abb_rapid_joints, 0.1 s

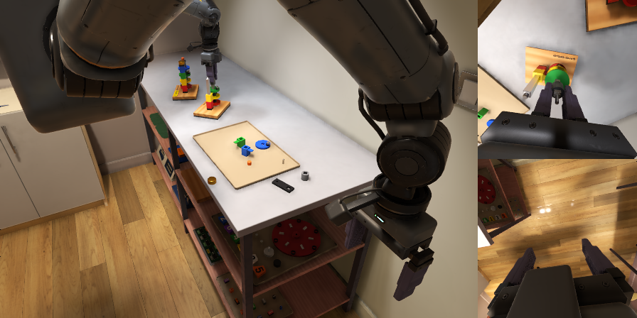R joints -14 124 -18 115 -46 17 120, 346 -524 259, 0 0 -100, 0 -100 0, 94. L joints 91 54 -125 49 -63 22 44, 515 609 152, 0 0 -100, 72 69 0, 23. Torso joints 729. Base. Camera 24 -733 686, 34 75 -57, 90 -43 -3
T_ROB_R: MoveAbsJ [-14.4,124.0,-17.6,114.6,-46.2,17.0,120.4], vmax, fine, tool0;
T_ROB_R: g_MoveTo 94.0;
T_ROB_L: MoveAbsJ [91.1,54.0,-124.6,49.2,-63.3,22.0,43.9], vmax, fine, tool0;
T_ROB_L: g_MoveTo 23.3;
Set_torso [729.1];
Set_base [0.0,0.0,0.0];

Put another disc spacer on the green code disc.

T_ROB_L: MoveAbsJ [88.2,53.1,-124.1,47.5,-61.2,22.4,44.3], vmax, fine, tool0;
T_ROB_L: g_MoveTo 0.3;
Set_base [0.0,0.3,0.0];
